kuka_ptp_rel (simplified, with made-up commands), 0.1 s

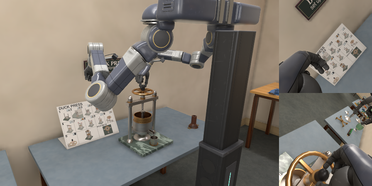R joints 30 62 -71 66 93 -83 -74, 509 -83 397, 0 0 -100, -23 97 0, 18, tips 15 24 124, 15 71 126, 7 44 74, -10 41 66, -22 40 58. L joints 66 47 -68 106 47 -79 3, 498 262 448, 1 0 -100, -96 29 -1, 54, tips 15 -12 124, 24 -82 125, 6 -81 125, -10 -40 66, -21 -39 59. Torso joints 837. Base. Camera -518 770 740, 75 -60 -28, -62 -78 2

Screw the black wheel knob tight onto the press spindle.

R: PTP_REL {A1 -4.39, A2 1.97, A3 -0.06, A4 -5.92, A5 0.99, A6 -5.58, A7 -10.81}
L: PTP_REL {A1 0.06, A2 -0.06, A3 -0.05, A4 0.05, A5 -0.04, A6 0.02, A7 -0.02}
L: GRIP(54.1)
